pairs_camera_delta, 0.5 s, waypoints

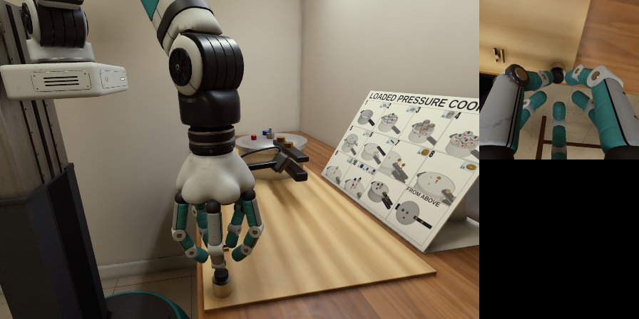R -28 130 397, 4 96 29, -58 26 -77, 35, tips 0 -25 147, 24 -8 147, 15 21 147, -15 21 147, -24 -8 147. Base. Camera 328, -4 -95 -30

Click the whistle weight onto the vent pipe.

position x=+1 y=+39 z=+13 rotation rx=+0.2 ry=-0.5 rz=-0.1 grip=-14 thumb thumb_x=+0 thumb_y=+8 thumb_z=+0 index index_x=-7 index_y=+2 index_z=+0 middle middle_x=-4 middle_y=-5 middle_z=+0 ring ring_x=+4 ring_y=-6 ring_z=+0 little little_x=+7 little_y=+3 little_z=+0 | base forward=+0 left=+0 turn_left=+0.0
